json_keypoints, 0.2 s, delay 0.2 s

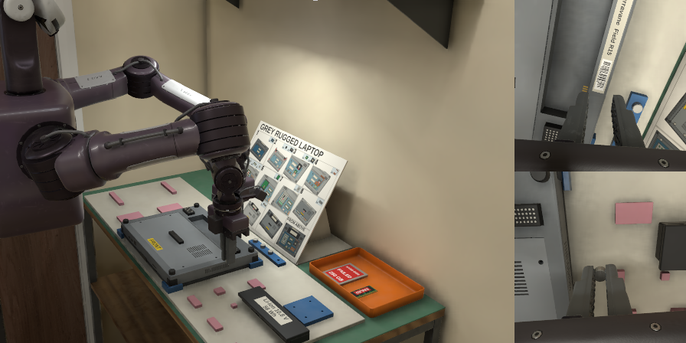R 447 -138 865, 1 0 -100, 14 -99 0, 11. L 537 25 862, 0 1 -100, 97 26 0, 23. Base. Camera -70 -1274 1564, 43 83 -36, 89 -46 1
{"right": {"points": [445.9, -138.4, 984.9, 445.0, -123.2, 864.9, 449.1, -153.4, 864.9]}, "left": {"points": [537.1, 24.3, 982.4, 557.7, 30.8, 862.4, 516.1, 19.7, 862.4]}, "base": [0.0, 0.0, 0.000]}

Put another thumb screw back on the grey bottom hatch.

{"right": {"points": [404.3, -116.7, 983.2, 400.5, -107.2, 863.2, 408.7, -125.4, 863.2]}, "left": {"points": [594.0, 8.8, 968.4, 614.0, 16.6, 848.4, 573.3, 2.4, 848.4]}, "base": [0.0, -0.1, 0.000]}
